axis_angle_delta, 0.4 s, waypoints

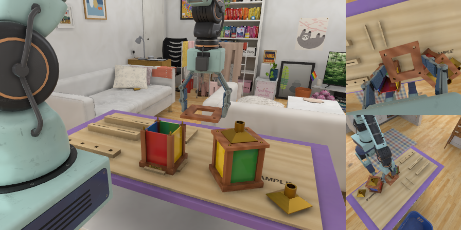R 509 -126 165, 1 0 -100, 5 -100 0, 111. Base. Camera -166 -337 406, 85 40 -34, 42 -91 0

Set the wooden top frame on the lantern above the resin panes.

position: -6.5 6.9 0.0; rotation: 0.16 0.25 -0.96 2.0; gripper: 10.1
